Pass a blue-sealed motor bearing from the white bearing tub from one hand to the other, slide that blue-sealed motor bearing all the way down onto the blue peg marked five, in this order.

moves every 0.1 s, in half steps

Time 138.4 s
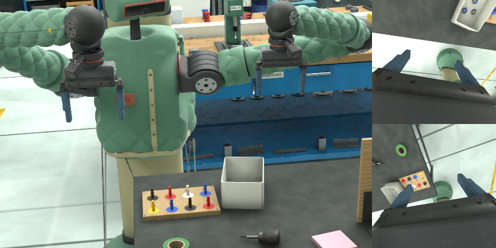C521 R440619569500600500400500500110e349584656 L560636652500600500400500500110e637618744

R498498503 L498496503500500500492
L491502492
L479514476500500500477e490492465
L461528455
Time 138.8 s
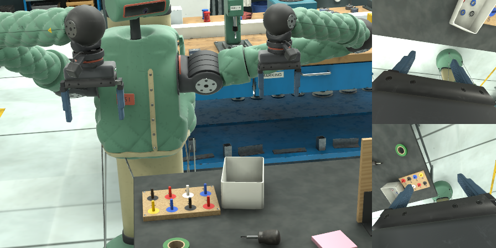C521 R440619569500600500400500500110e349584656 L557638649500600500400500500087e636617742

R497498501 L446540437500500500484
L438544427
L435548424498500499484
L437548425e454454416
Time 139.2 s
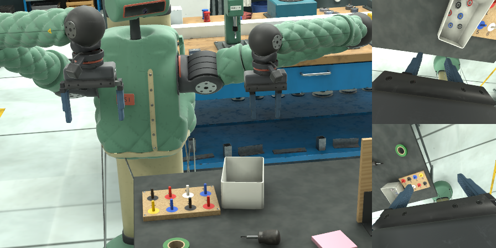C521 R440619569500600500400500500110e349584656 L545649633501600501400501500055e630609727

L437548425497500501485e450458414
L438546423e449466413
L436550422499500502492e444474405
L443542430
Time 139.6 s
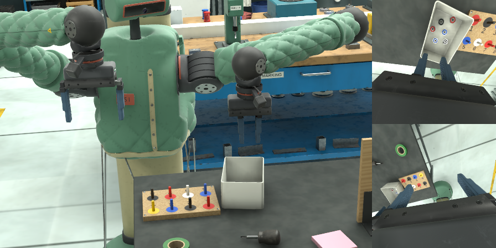C521 R440619569500600500400500500110e349583656 L532659616500600501400500500032e620601710

L455530449
L473518471
L489504491
hold
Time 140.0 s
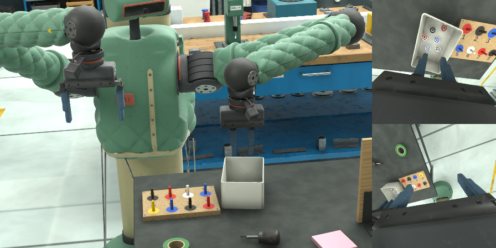C521 R440619569500600500400500500110e349583656 L528663611500600500400500500032e615599702

R498496503 L499496502498500499500
hold
L497498501
L496508495
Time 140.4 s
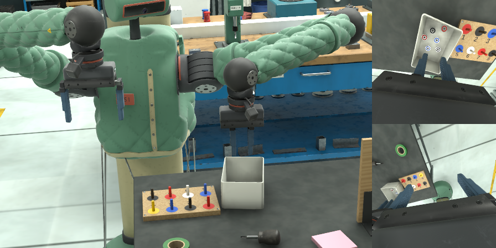C521 R440619569500600500400500500110e349583656 L528663610500600500400500500032e615599702

L494524487
L492546482e482512467
L491566479e481516461
L490576485e485524462
